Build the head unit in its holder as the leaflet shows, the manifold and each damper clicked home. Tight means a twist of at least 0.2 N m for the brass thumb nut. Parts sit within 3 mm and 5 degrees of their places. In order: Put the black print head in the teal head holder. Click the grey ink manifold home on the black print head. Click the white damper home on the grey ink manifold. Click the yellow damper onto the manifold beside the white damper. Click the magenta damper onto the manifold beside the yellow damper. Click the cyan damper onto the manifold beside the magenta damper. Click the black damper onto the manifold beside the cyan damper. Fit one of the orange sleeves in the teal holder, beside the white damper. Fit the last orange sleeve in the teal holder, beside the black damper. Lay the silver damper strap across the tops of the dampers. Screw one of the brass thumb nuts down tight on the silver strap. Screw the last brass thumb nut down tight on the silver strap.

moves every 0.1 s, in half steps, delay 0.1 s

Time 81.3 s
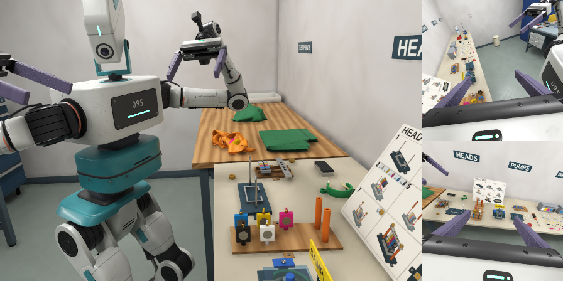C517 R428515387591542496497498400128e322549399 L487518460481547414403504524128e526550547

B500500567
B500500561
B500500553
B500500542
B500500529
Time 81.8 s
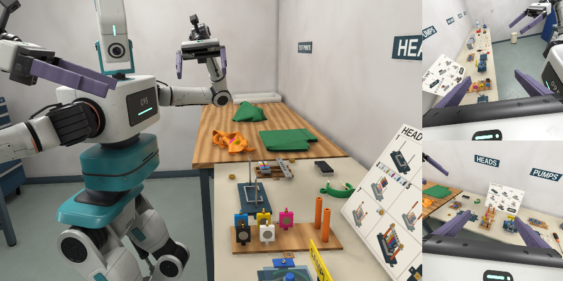C517 R453515394589542517520498402128e349549381 L493518480502547412400505500128e509550574

R499500498 L499500498 B500500515
R496500497
hold
R500500500
hold
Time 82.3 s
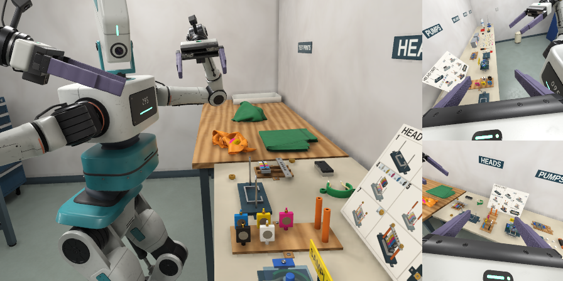C517 R456515396588542521524498403128e355549378 L493518483505547412400505496128e504550580

hold
hold
R510508502498496501460 L511498508508498507488
R521518503496490502460 L525498519519494515500
R538532505496482504460 L547496532536490527500
R554546509495474507500 L563492545547486537500e503406487
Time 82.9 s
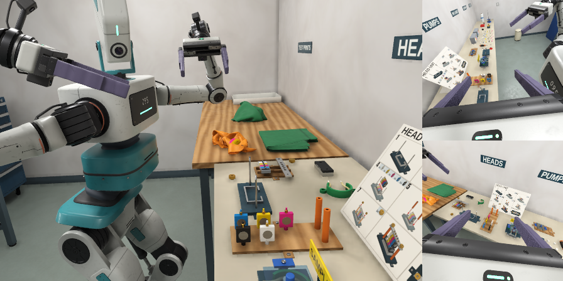C517 R459517396587543523528496404128e356549377 L496517485504553415400499494118e505546579

R563554509493470508460 L566490552554484540500e489384496
R563554509492470506460 L568490556554482540500e480378492
R554548509492474506470 L562492548543482532500e479402486
R546540506494478505500 L552500537534484523500e482430482
R544538507494478505500 L549506531529484519500e479432484
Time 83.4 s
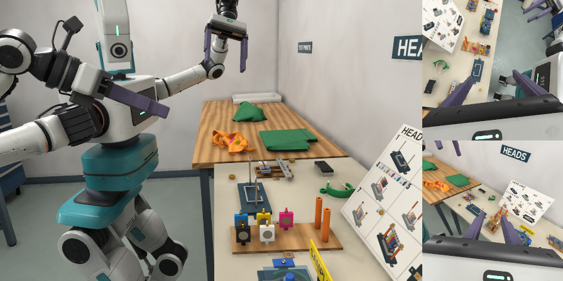C517 R474531399575551542553493415047e367546368 L513515498488584447408470473116e502517576

R551544508494476505500 L556516528527480513500e474434488
R558552509492472506500 L570526528525476510500e474442484
R563556509490468507500 L577542524520472504500e479460490
R564558508491468509500 L578554517513470496500e491490504
R564558508491468509500 L580568512504470487500e503516523
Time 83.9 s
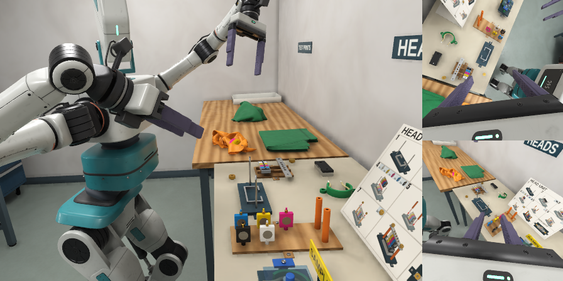C517 R489544402558558557574492433047e384541359 L530521506485593466421468448116e496502571

R564556508490468507500 L581578506500470478500
R564556508492468506500 L581582502498470474500
R563558506492470506500 L579580501498470474500
R563558505490470507500 L579580501498470474500
R563556505490468507500 L580578503496470475500
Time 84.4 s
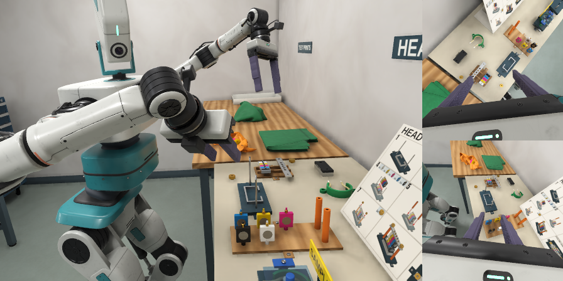C517 R507560404533566567592494460047e414539355 L553542508512594467435483426116e497509580

R563556506490468507500 L580578505496468475500
R563556505490470507500 L578578504496468475500
R555554504492474506500 L578576504498470474500
R546548502493478504500 L579576505498470474500
R531540500495484503500 L578576504498470474500
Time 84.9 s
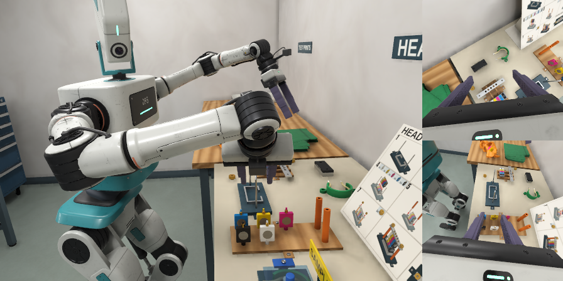C517 R524576406507573568600499490047e445541364 L575564509543586474457494410116e499518584

R520534499496492502500 L577578506498470474500
R508528498 L577576506497470472500
R504522498497500499500 L577576506497470472500
R502514499 L570572505497472477500
R500508500 L562568507498474479500
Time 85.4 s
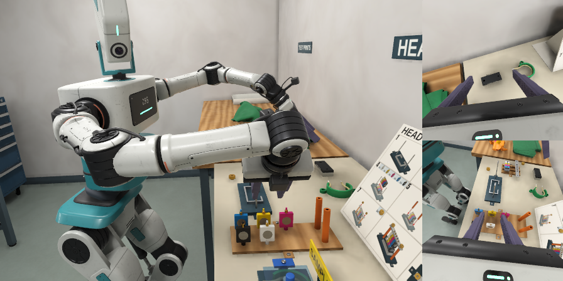C517 R529585406501575566600500499047e454543369 L596585511568572488483500401116e504528578

L544558507499480485500
L527548505499488489500e510524470
L515536504
L505530502
L501520502
